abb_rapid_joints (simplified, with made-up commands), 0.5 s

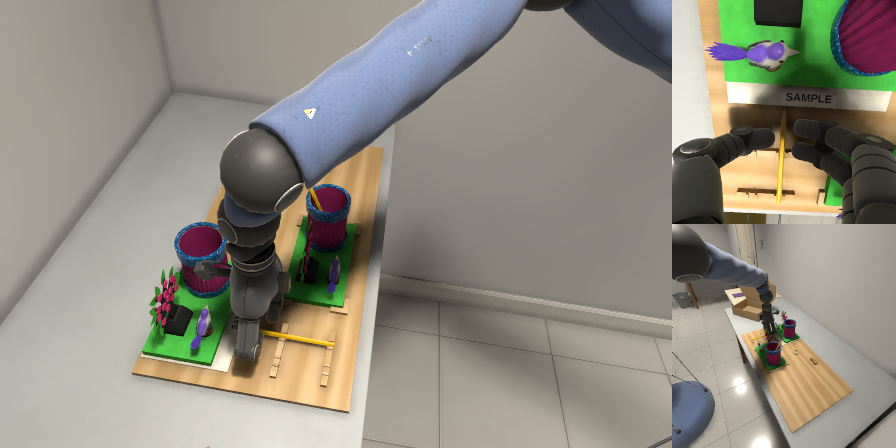R joints 105 6 -119 83 -65 19 -122, 824 90 789, -1 0 -100, 33 -94 0, 20, tips 0 -22 159, 15 20 160, -15 20 160. Torso joints 571. Base. Camera 569 408 1469, 28 -63 -72, -88 -47 7
MoveAbsJ [105.4,5.5,-119.0,82.8,-64.6,18.7,-122.0], v10, fine, tool0;
g_MoveTo 19.8;
Set_thumb [0.0,-22.0,158.8];
Set_index [15.2,20.4,160.3];
Set_middle [-15.2,20.2,160.2];
Set_torso [571.0];
Set_base [0.0,0.0,0.0];

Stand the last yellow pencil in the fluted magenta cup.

MoveAbsJ [104.8,5.5,-119.3,82.9,-64.1,17.9,-121.9], v20, fine, tool0;
g_MoveTo 19.6;
Set_thumb [0.0,-22.2,158.8];
Set_index [15.2,20.5,160.2];
Set_middle [-15.2,20.3,160.1];
Set_base [0.1,-0.1,0.0];
